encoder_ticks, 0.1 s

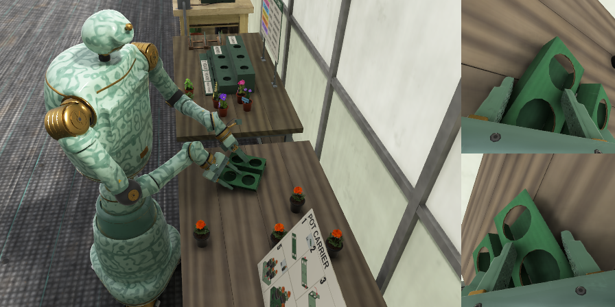R joints 31 0 -62 88 6 -80 -59, 494 75 841, 73 19 -65, -27 -80 -54, 60. L joints 10 32 -28 113 25 -69 -87, 495 223 838, 72 -8 -69, 35 -82 45, 63. Torso joints 353. Base. Camera 831 -1030 1919, -24 74 -63, 95 31 1
2399,2049,1347,3051,2121,1143,1374,60,2163,2413,1725,3331,2327,1262,1053,63,353,0,0,2048

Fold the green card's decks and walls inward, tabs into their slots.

2409,2006,1349,3019,2129,1076,1358,60,2157,2440,1749,3324,2400,1325,1059,63,353,0,0,2048
